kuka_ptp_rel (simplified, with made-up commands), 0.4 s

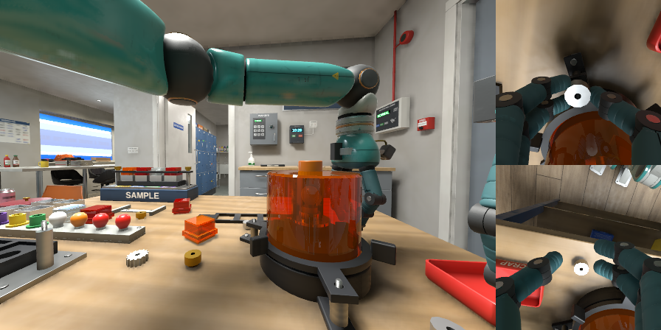R joints 109 64 -67 139 102 -91 -17, 320 -123 91, 0 -2 -100, -45 89 -2, 31, tips 0 -25 146, 12 23 146, -12 23 146. L joints 117 25 -77 67 -84 89 -88, 537 -64 63, 0 0 -100, -91 -41 0, 15, tips 0 18 145, 12 -15 146, -12 -14 147. Torso joints 413. Base. Camera 186 28 163, 95 31 -3, 31 -95 0

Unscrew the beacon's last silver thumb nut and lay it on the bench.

R: GRIP(31.2)
L: PTP_REL {A1 0.59, A2 -0.13, A3 -0.60, A4 -0.63, A5 0.90, A6 -0.09, A7 31.24}
L: GRIP(0.0)
L: SET_thumb({thumb_x 0.0, thumb_y -4.5, thumb_z -2.3})
L: SET_index({index_x 0.0, index_y 1.9, index_z -0.4})
L: SET_middle({middle_x 0.0, middle_y 2.2, middle_z -1.7})
